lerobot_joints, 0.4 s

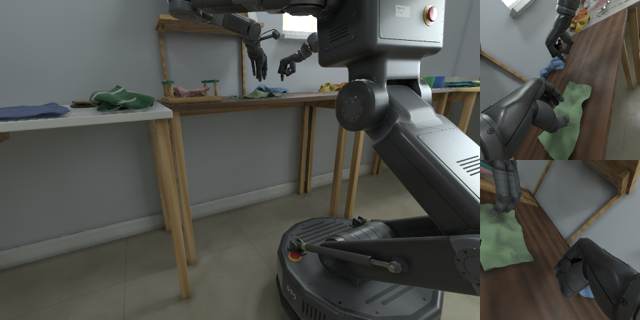R joints 125 36 -132 99 -120 15 -125, 610 -103 867, 22 16 -96, 77 58 27, 0, tips 21 44 80, 17 47 124, 6 44 74, -10 40 66, -22 39 60. L joints 106 47 -100 115 67 -42 34, 517 77 873, 14 -11 -99, -69 70 -17, 31, tips 15 -24 124, 21 -70 125, 4 -70 125, -13 -71 121, -28 -72 109. Torso joints 186. Base. Camera -452 625 848, 87 -38 -32, -41 -91 -3
{"right_j1.pos": 124.5, "right_j2.pos": 36.2, "right_j3.pos": -132.1, "right_j4.pos": 99.0, "right_j5.pos": -119.6, "right_j6.pos": 14.8, "right_j7.pos": -124.9, "right_grip.pos": 0, "right_thumb_x.pos": 21.3, "right_thumb_y.pos": 44.0, "right_thumb_z.pos": 80.2, "right_index_x.pos": 17.3, "right_index_y.pos": 47.4, "right_index_z.pos": 124.4, "right_middle_x.pos": 5.9, "right_middle_y.pos": 43.6, "right_middle_z.pos": 74.3, "right_ring_x.pos": -10.1, "right_ring_y.pos": 39.8, "right_ring_z.pos": 66.0, "right_little_x.pos": -22.5, "right_little_y.pos": 38.6, "right_little_z.pos": 59.7, "left_j1.pos": 106.0, "left_j2.pos": 47.2, "left_j3.pos": -100.0, "left_j4.pos": 114.7, "left_j5.pos": 66.6, "left_j6.pos": -42.0, "left_j7.pos": 34.1, "left_grip.pos": 32, "left_thumb_x.pos": 14.8, "left_thumb_y.pos": -23.9, "left_thumb_z.pos": 124.4, "left_index_x.pos": 21.1, "left_index_y.pos": -70.1, "left_index_z.pos": 125.2, "left_middle_x.pos": 3.8, "left_middle_y.pos": -69.8, "left_middle_z.pos": 125.3, "left_ring_x.pos": -12.7, "left_ring_y.pos": -70.7, "left_ring_z.pos": 121.2, "left_little_x.pos": -27.6, "left_little_y.pos": -72.4, "left_little_z.pos": 109.3, "t1.pos": 185.6, "forward.pos": 0.0, "left.pos": 0.0, "turn_left.pos": 0.0}

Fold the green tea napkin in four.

{"right_j1.pos": 129.6, "right_j2.pos": 37.1, "right_j3.pos": -134.4, "right_j4.pos": 99.9, "right_j5.pos": -110.1, "right_j6.pos": 18.3, "right_j7.pos": -129.5, "right_grip.pos": 0, "right_thumb_x.pos": 21.3, "right_thumb_y.pos": 44.1, "right_thumb_z.pos": 80.2, "right_index_x.pos": 16.9, "right_index_y.pos": 48.9, "right_index_z.pos": 124.6, "right_middle_x.pos": 6.0, "right_middle_y.pos": 43.6, "right_middle_z.pos": 74.2, "right_ring_x.pos": -10.2, "right_ring_y.pos": 39.8, "right_ring_z.pos": 65.9, "right_little_x.pos": -22.2, "right_little_y.pos": 38.4, "right_little_z.pos": 60.3, "left_j1.pos": 107.7, "left_j2.pos": 47.6, "left_j3.pos": -99.1, "left_j4.pos": 104.9, "left_j5.pos": 94.5, "left_j6.pos": -42.6, "left_j7.pos": -1.1, "left_grip.pos": 32, "left_thumb_x.pos": 14.9, "left_thumb_y.pos": -23.3, "left_thumb_z.pos": 124.5, "left_index_x.pos": 21.1, "left_index_y.pos": -70.2, "left_index_z.pos": 125.2, "left_middle_x.pos": 3.8, "left_middle_y.pos": -69.8, "left_middle_z.pos": 125.3, "left_ring_x.pos": -12.7, "left_ring_y.pos": -70.7, "left_ring_z.pos": 121.2, "left_little_x.pos": -27.5, "left_little_y.pos": -72.5, "left_little_z.pos": 109.3, "t1.pos": 184.0, "forward.pos": 0.1, "left.pos": 0.1, "turn_left.pos": 0.0}
